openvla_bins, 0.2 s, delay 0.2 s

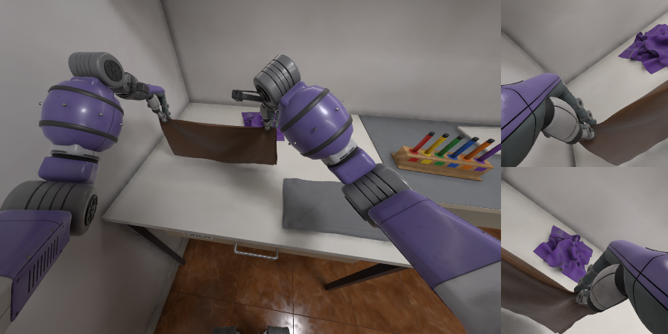R 55 -135 543, 2 59 81, 15 -80 58, 0, tips 15 41 124, 22 51 126, 4 50 125, -13 47 122. L -295 -174 576, 1 59 80, -14 80 -59, 0, tips 15 -38 125, 24 -51 126, 6 -50 126, -10 -43 56. Base. Head 0 49. Camera 1327, 0 -66 -75

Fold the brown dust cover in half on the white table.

128 127 128 128 128 128 0 128 128 128 128 128 128 128 128 128 128 128 128 128 127 128 129 128 128 0 128 128 128 128 128 128 128 128 128 128 128 128 128 128 128 128 128
